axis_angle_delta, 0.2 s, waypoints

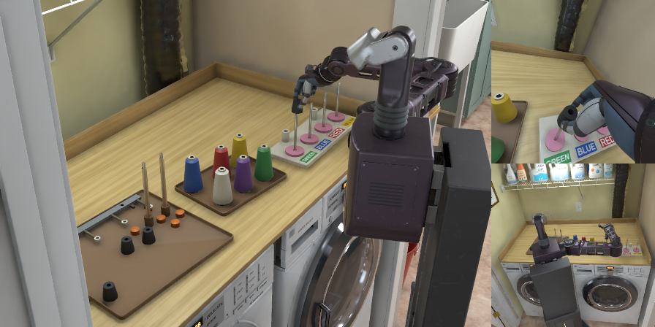R 290 -554 185, 34 17 -93, 48 -88 1, 13, tips 13 20 104, 13 54 105, 6 38 53, -9 36 47, -18 35 43. Base. Camera 107 1213 1054, 16 -84 -52, -98 -19 0

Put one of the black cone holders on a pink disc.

position: 0.1 -0.1 -0.8; rotation: 0.29 0.09 0.95 0.9; gripper: 0.0; thumb: 0.1 1.6 -0.4; index: 0.2 -1.5 -0.5; middle: 0.0 0.0 0.1; ring: 0.0 0.0 0.0; little: 0.1 -0.1 0.1
base: 0.0 0.0 0.0
